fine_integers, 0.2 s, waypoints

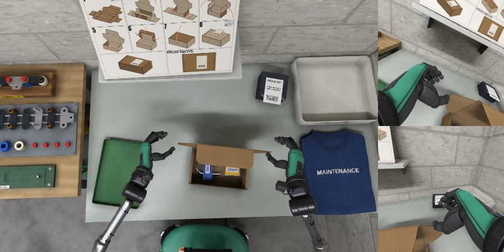R 619 -181 261, 48 44 -76, 83 -49 25, 45, tips 15 17 124, 21 77 125, 4 77 125, -12 77 122, -27 80 109. L 635 197 210, 46 -73 -50, -85 -53 -1, 46, tips 15 -16 124, 21 -77 125, 4 -77 125, -13 -78 121, -28 -80 109. Base. Camera 494 112 1211, 20 1 -98, 3 -100 0
61936,-18131,26089,-24005,-15129,-10349,4536,1515,1653,12429,2146,7674,12512,374,7703,12524,-1229,7744,12204,-2745,7991,10903,63458,19723,21023,20723,-11582,12010,4562,1481,-1645,12439,2140,-7701,12523,351,-7714,12527,-1250,-7777,12142,-2760,-8015,10927,0,0,0

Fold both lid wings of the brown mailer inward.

63234,-23872,22265,-23812,-11157,-12784,4576,1477,1589,12437,2142,7679,12510,377,7645,12558,-1233,7752,12202,-2737,7982,10878,64848,21476,19006,22266,-8763,13753,4577,1475,-1633,12439,2137,-7719,12525,354,-7725,12528,-1243,-7749,12198,-2770,-8008,10930,23,-2,-9
